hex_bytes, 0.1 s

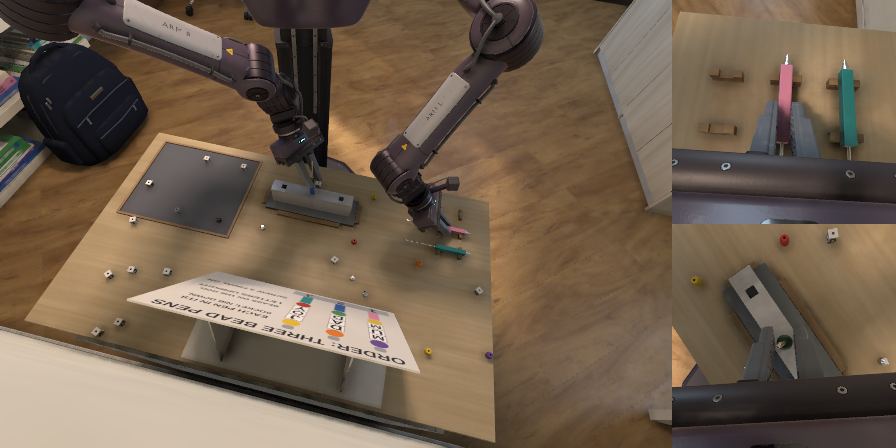R -22 609 479, 37 87 -34, -68 0 -74, 18. L 325 705 413, 69 71 -16, -22 0 -97, 11. Base. Camera 786, 5 86 50, 100 -5 0

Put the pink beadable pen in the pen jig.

7FE7FC7FE800800800C38800800800800800800FFF800800800
